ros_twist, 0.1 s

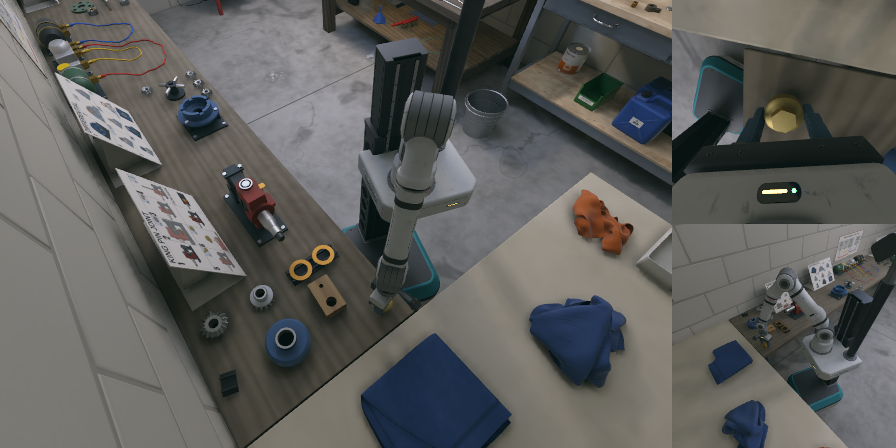R 419 -232 34, 0 0 -100, 57 -82 0, 55. Base. Camera 750 -461 1059, -53 14 -84, 29 96 -2

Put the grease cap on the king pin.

twist: {linear: {x: -0.178, y: -0.115, z: 0.147}, angular: {x: -0.02, y: -0.03, z: 0.30}}
gripper: {position: 0.043}
cmd_vel: {linear: {x: 0.000, y: 0.000}, angular: {z: 0.00}}
